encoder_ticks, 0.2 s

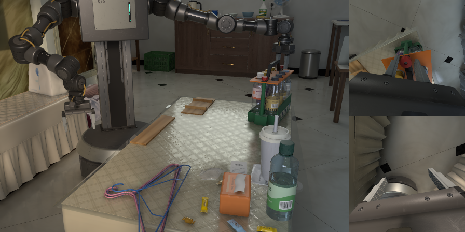R joints 59 31 -88 88 -74 -25 143, 475 -231 41, 0 0 -100, 0 -100 0, 110. L joints 50 57 36 24 -21 -94 64, 394 848 235, 0 0 -100, 96 30 0, 39. Torso joints 535. Base. Camera 1910 -207 584, -90 26 -34, 29 96 -1
2725,2401,1052,3047,1201,1761,3671,110,2617,2693,2462,2322,1810,982,2780,39,535,0,0,2048

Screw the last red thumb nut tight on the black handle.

2725,2401,1052,3046,1201,1761,3671,110,2599,2669,2466,2370,1946,958,2963,39,535,0,0,2048
